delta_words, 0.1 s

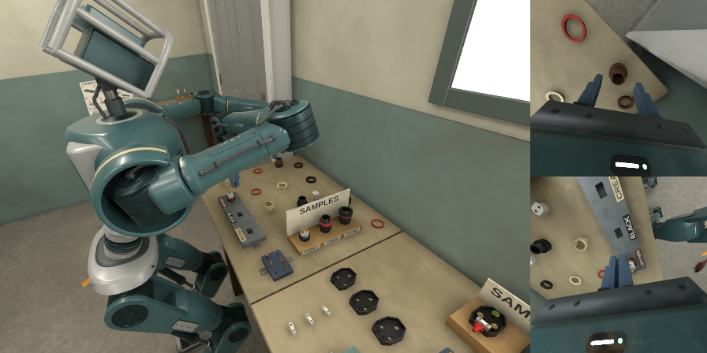R -135 458 712, 1 100 0, -97 1 -26, 4. L 21 532 1054, 1 100 0, 57 0 82, 56. Base. Camera 598, -4 53 85, 100 8 0

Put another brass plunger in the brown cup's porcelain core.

R left 24 down 14 away 38 tipaway 0 close 4 L right 0 B500500500
